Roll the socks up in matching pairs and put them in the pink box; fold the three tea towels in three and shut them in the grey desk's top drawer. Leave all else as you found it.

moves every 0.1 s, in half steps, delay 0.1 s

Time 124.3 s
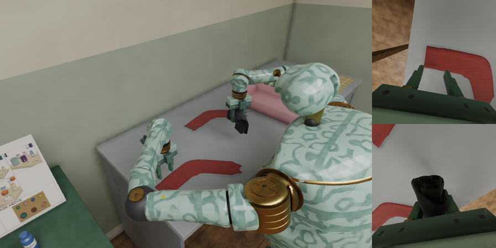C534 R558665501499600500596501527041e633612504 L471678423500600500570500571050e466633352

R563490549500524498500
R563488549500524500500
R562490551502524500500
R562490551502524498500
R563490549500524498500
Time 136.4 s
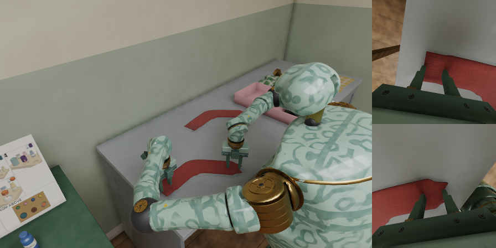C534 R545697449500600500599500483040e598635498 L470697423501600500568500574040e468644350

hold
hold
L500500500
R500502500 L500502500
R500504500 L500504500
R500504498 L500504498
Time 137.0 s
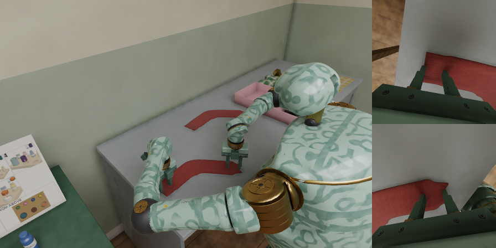C534 R545697449500600500599500483040e598635497 L470697423500600500568500574040e468644350

R500504498 L502506498
R502506498
hold
L500506500500500500500
hold
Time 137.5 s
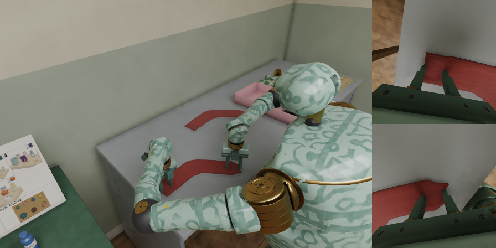C534 R545698449499600500599501483040e598635497 L469698423500600500568500574040e468644350

hold
R500506500498498498495 L500504498500500500495
R500504500 L502504500
R498504500500500498495 L503506503500500500495
R496504501
R496504501500500500495 L505504503500500498495
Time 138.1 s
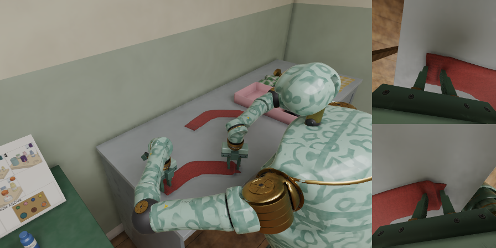C534 R544698449500600500599500484030e598635497 L470698423499600500568500574030e468644351

R496504501 L505504503
R496504501500500500496 L505506503500500500495
R496506501 L505506503
R496504501500500498495 L505504503500500500495
R496504501 L505504505
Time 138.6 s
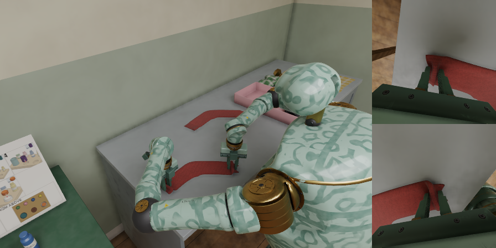C534 R543698449499600500599501484016e597635497 L471698424499600500568500574016e468644351

R496504501500500500495 L503506503500500498495
R495506503 L503506503
R495504503500502500497 L503506503500500500497
R493504503 L505506505
R494506501500500500495 L505504505500500500495
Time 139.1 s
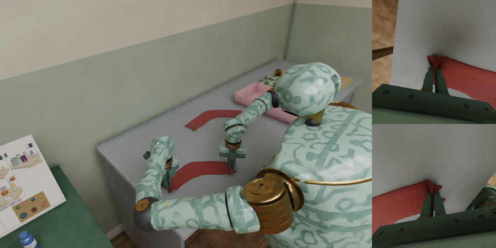C534 R542698449500600500599500484006e597635497 L471698425500600500568500574007e469644352

R496504501 L505506503
R496504501 L505506503
hold
hold
hold
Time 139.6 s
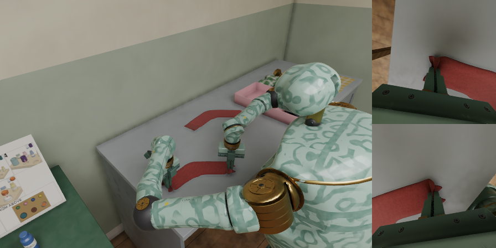C534 R541698449500600500599500484003e596635496 L472698426499600500568500574003e469644353

L502504500
R500506502
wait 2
R496476509 L498476508
R494448517 L496446516
R494428519 L495426521
R496428519 L496428519
R494434525 L495434523
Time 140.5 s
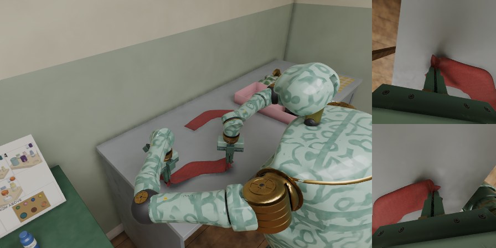C534 R540689452499600500599501484003e596629498 L472689429500600501568500574003e468639356

R492442533 L493442529498498500500
R491444537500498498500 L494444534
R493446537 L497446532500498500500
R494446536500498500500 L495446532
R492446535 L495446532500498500500
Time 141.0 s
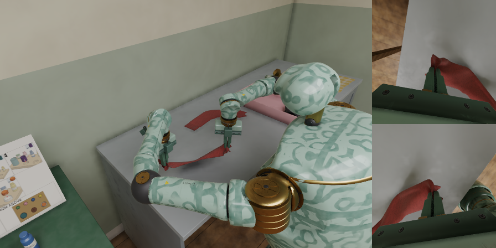C534 R538674460500600500599500485003e599618499 L470674436500600500567500575003e468629364

R491446537500498500500 L495444532500498500500
R492448535 L495448530500498500500
R497466522 L498468518
L501488506
hold
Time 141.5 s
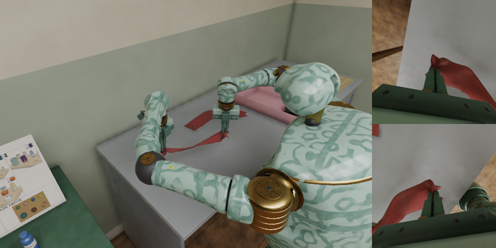C534 R536661469500600500599500486003e602610500 L469661444500600499566500576003e471620373

hold
hold
hold
hold
R502500498
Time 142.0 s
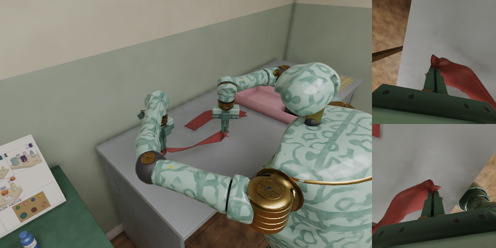C534 R536661469500600500599500486003e602610500 L469661444500600499566500576003e471620373

hold
hold
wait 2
B502495500
B505487500
B507479500
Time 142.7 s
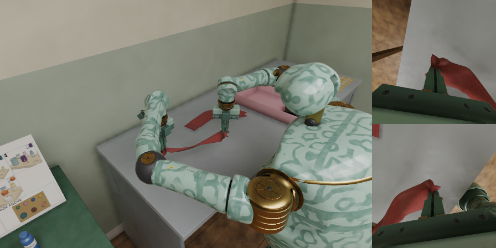C534 R536661470500600500599500486003e603610502 L469661444500600500565500576003e472620375

B510471500
B513464500
B515458500
B517452500
B519448500
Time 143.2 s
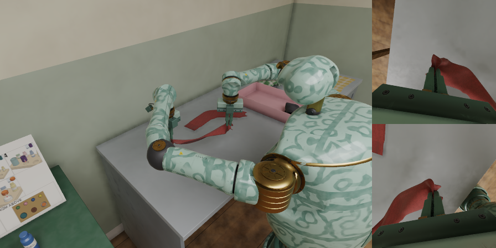C534 R543661484500600500599500486003e609610515 L476661459500600500566500576003e478620389

B520444500
B521442500
B522440500
B521441500
B521442500
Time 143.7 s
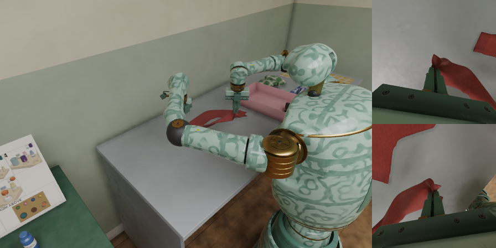C534 R558661516500600500599500486003e625610549 L490661490500600499566500575003e494620422

B520444500
B519448500
R500500498 B516453500
B514459500
B512466500
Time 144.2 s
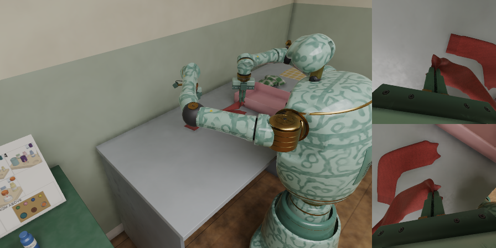C534 R570661542500600500599500486003e637610574 L503661516500600499566500576003e506620447

B510473500
B507481500
B504489500
L499498496
hold
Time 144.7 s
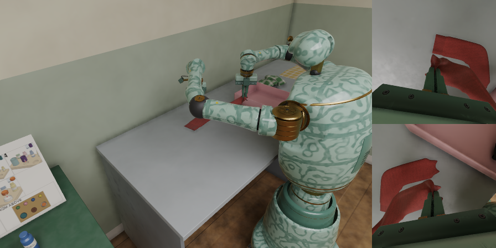C534 R574661552500600500599500486003e640610583 L507661527500600499566500576003e509620456

hold
hold
hold
hold
hold
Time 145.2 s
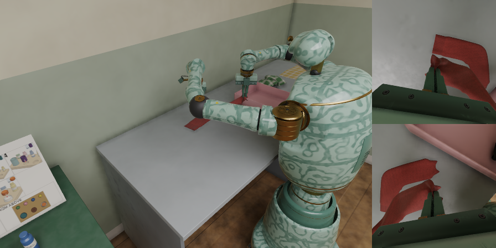C534 R574661552500600500599500486003e640610582 L507661526500600499566500576003e509620456

R494500519502500500500 L494502519506500501500
R489504539504500501500 L487504538513500505500
R484506550506500501500 L483506547517500508500
R484504550507500504500 L483504549517500508500
R485502548507500504500 L483504549517500506500
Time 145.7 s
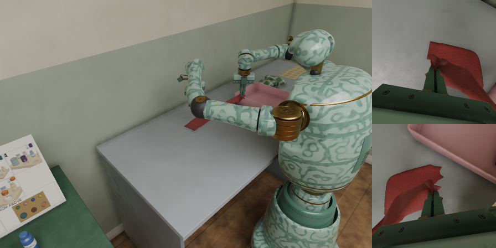C534 R572662559499600503599501486003e641610582 L504662534497600507566496575003e511622458

R485502548508500502500 L484504550519500506500
R483504547506500501500 L483506547519500508500
R483504547505500503500 L483504547517500508500
R484504550505500503500 L483504549517500506500
R486502550508500502500 L484504550519500506500
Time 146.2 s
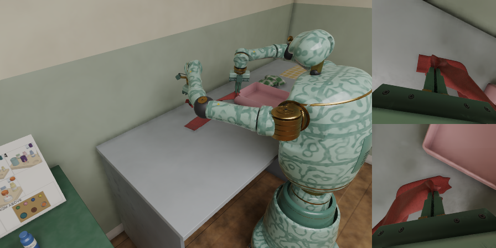C534 R567664573497600508599504486003e640610582 L499663548492597523566488574003e515626465

R485502548508500502500 L483504549519500508500
R483504547508500502500 L483502547519500508500
R485504548505500503500 L483502547517500506500
R485504548505498503500 L483502549517500506500
R485502548507498504500 L483504549517500508500
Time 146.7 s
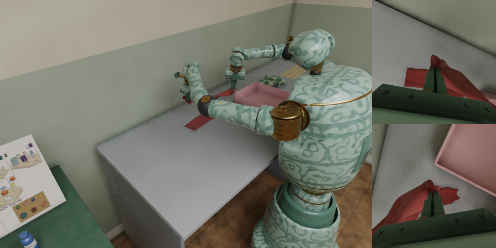C534 R563665586495599513599507487003e638610582 L495665561487592537567481572003e519628471

R486504544508500502500 L486504544517500508500
R492512525 L492512525513498505500
R500522502 L499522504
R502528490 L502526492
R505528487 L505528489
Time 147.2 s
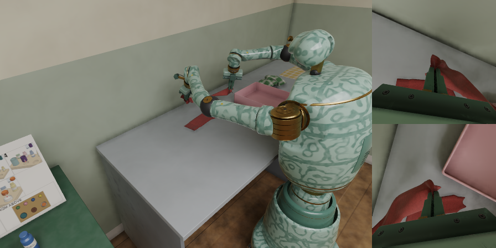C534 R561669591494598516599508487003e637612581 L493669566483588544567477571003e521631472

R508526481498500500500 L506526481495500497500
R513526472494500499500 L511526472489502495500
R513524468494500499500 L513524468485502494500
R513524468494500499500 L513524468485500494500
R512524466492500498500 L512524468483500494500
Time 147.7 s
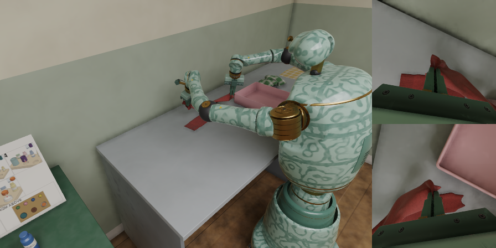C534 R563676586495599514599507487003e638615582 L495675560486592537567481572003e519634470

R512526466493500496500 L513526468483500492500
R513526468495500497500 L513526468485500493500
R513528468494500499500 L512528468485500494500
R511528470496500499500 L513530468483500494500
R511530470496500499500e504526501 L513528470483500494500
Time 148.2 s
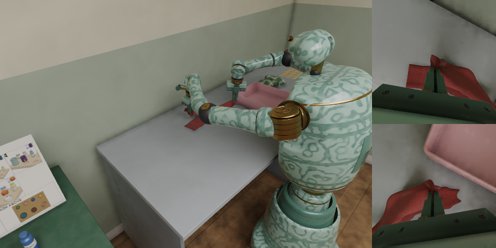C534 R566683577497600508599504486003e639619583 L498683552491597524566488574003e519636468

R513530468494500499500 L513528470483500492500
R513530470494500499500 L513528468483500492500
R511530470495498497500 L513532468483500494500
R511534470495498497500 L511534470483500494500
R512534468494500499500 L511534470483500494500
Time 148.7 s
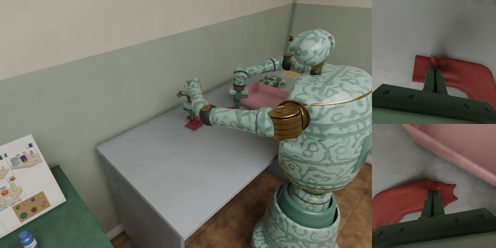C534 R569692569499600503599501487003e640626583 L502692544498600507565496576003e520639469

R513532472494500499500 L511530472485500494500
R508518483496500499500 L508520481
R504506493 L504508493496500499500
L500500498
hold
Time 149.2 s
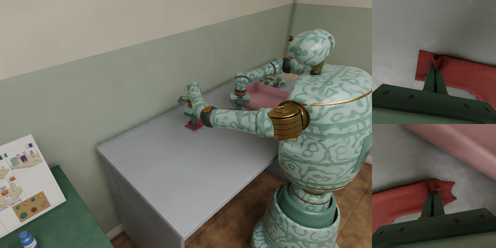C534 R571697565500600500599500486003e641629583 L503697540500600500565500576003e521641469

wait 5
R500500500
R500502500 L500502500
R500504500
R500504500 L500502498
R502504498
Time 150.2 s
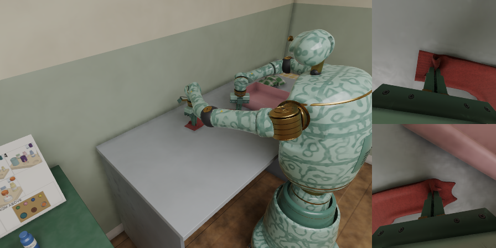C534 R570697565500600500599500486003e640630583 L503697540500600500565500576003e521641470

hold
hold
R500502500
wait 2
R502502498500500500510 L500500500500500500510
R504502499498500500505 L498500498500500500505
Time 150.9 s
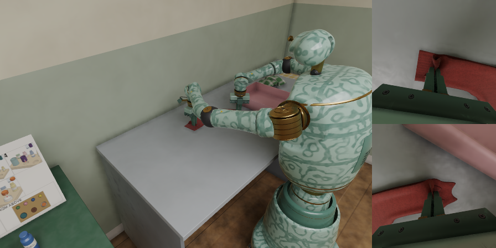C534 R571697565500600500599501486003e641630583 L503697540500600500565500576006e521641469

R507502497498500498508 L497500495500500500506
R509502498500500498500 L495500493
R509502498500500500514 L495500493500500500505
R508502500500500500500 L495500495
R507502497500500500506 L497500495500500500506
